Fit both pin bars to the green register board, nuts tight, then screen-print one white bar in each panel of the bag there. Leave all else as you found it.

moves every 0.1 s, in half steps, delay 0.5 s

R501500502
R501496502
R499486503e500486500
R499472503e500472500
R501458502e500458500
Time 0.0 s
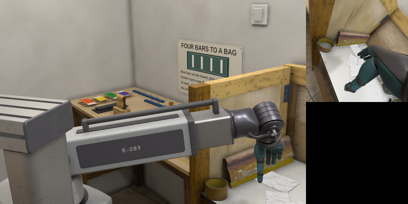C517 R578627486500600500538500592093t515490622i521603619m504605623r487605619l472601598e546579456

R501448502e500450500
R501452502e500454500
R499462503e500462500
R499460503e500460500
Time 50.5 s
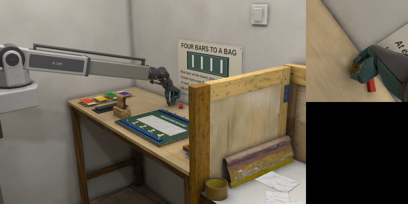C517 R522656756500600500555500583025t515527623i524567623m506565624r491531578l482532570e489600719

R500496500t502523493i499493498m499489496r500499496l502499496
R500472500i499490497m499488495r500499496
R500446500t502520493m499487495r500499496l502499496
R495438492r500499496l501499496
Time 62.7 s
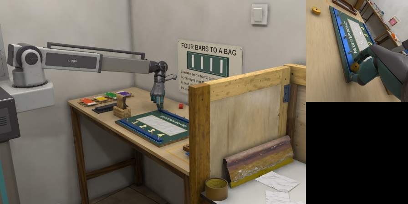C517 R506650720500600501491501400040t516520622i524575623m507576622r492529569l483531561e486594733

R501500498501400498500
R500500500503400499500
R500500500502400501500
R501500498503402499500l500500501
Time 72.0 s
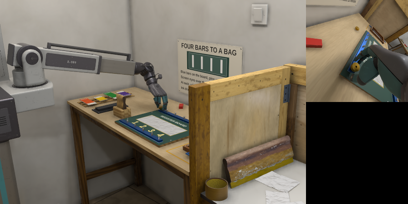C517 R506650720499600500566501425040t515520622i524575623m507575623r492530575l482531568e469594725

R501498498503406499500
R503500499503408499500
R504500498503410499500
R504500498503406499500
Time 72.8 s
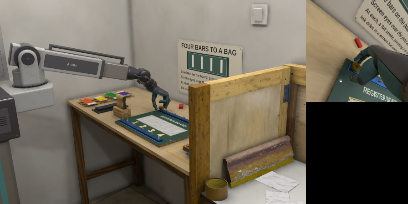C517 R506650720499600499579501561040t515520622i524575623m507575623r492531578l482532570e465593690

R504500498502400501500
R504500498502398501500
R504500500501400503500
R504500500499400502500
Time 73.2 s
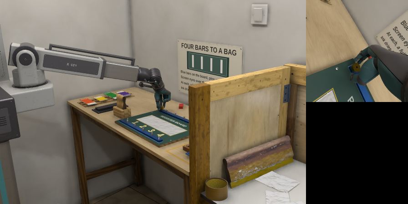C517 R506650720500600499529501596040t515520622i524575623m507575623r492531578l482532570e477593685

R503500499499400502500
R501500498499398502500
R502500501499400502500
R502500501499412502500
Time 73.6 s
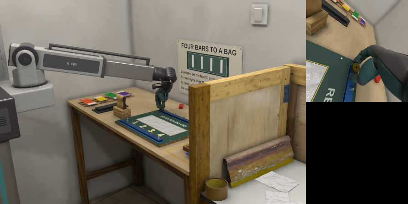C517 R506650720501600500449500586040t515520622i524575623m507575623r492531578l482532570e501594690

R503498499499432502500
R502498501499458502500
hold
R500500500498496499500
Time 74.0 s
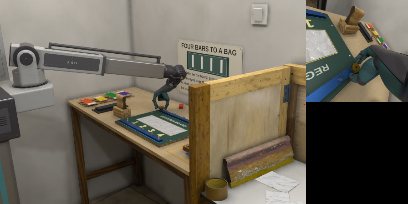C517 R506650720501600500408500538040t515520622i524575623m507575623r492531578l482532570e510595701

R501500498
Rt500501500m500499500
Rt500504500i500497500m500495500
R501500498500502500500t500505500i500496500m500494500
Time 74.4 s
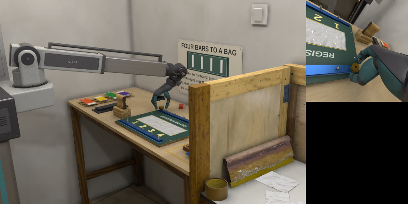C517 R506650720500600500400500497040t515520622i524575623m507575623r492531578l482532570e513595713

Rt500505500i500496500m500494500
Rt500505500i500496500m500494500
Rt500504500i500496500m500494500
Rt500504500i500496500m500494500
Rt500499500i500496500m500499500
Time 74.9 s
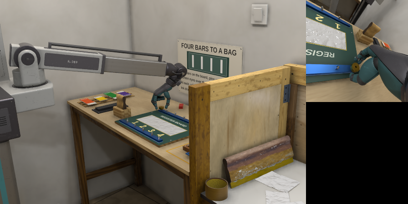C517 R506650720500600500400500496036t515522622i524573623m507572623r492531578l482532570e512595714

Ri500496500
R501500498500510500500i500496500
R501500498500528500500i500496500
R500500500500550500500t500506499i499498500m499495499
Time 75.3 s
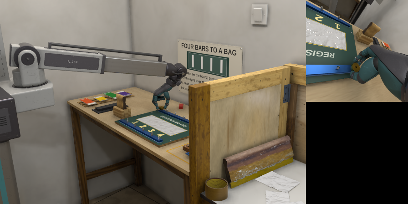C517 R506650720500600500400500497026t515526622i524569623m507566623r492531578l482532570e512595714

R500502500500570500500t501513497i499495499m499492497r500499497l501500498
R501502498500584500500t501518495i498493498m499489496r500499496l502499496
R500500500503588499500t501516495r500499496
R500500500503588499500t502517494i498492498m500489496r500499496l502500496
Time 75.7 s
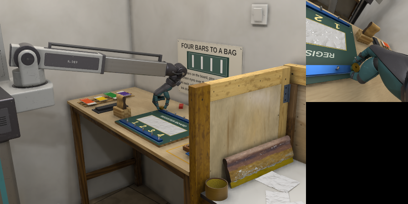C517 R506650720500600500400500499025t515525622i524565623m507566624r492531578l482532570e512595713

R500500500501588498500t502519493i499491497m500488495r500499496l502500496
R500502500500586500500t501517494i499492498m500489496r500499496l501499496
R500502500500586500500t501519493i499491497m499488495r500499496l501499496
R501500498501588498500t502520493m499487495r500499496l500499496
